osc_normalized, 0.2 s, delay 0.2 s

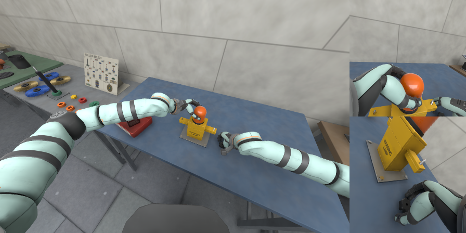R 439 -226 856, 0 -1 -100, 100 10 0, 45, tips 13 10 105, 18 68 105, 4 68 105. L 508 -97 1011, -20 -77 -60, -97 25 0, 48, tips 13 -9 105, 18 -69 105, 3 -70 105. Base. Camera 132 2 1390, 68 3 -73, 3 -100 0

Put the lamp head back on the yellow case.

[0.000, 0.000, 0.000, 0.000, 0.000, 0.000, 0.11, 0.000, 0.032, 0.005, 0.000, -0.033, 0.000, 0.000, -0.031, 0.004, 0.000, 0.000, 0.000, 0.000, 0.000, 0.000, 0.16, -0.014, 0.103, 0.016, 0.003, -0.060, 0.008, -0.006, -0.031, 0.004, 0.000, 0.000, 0.000]
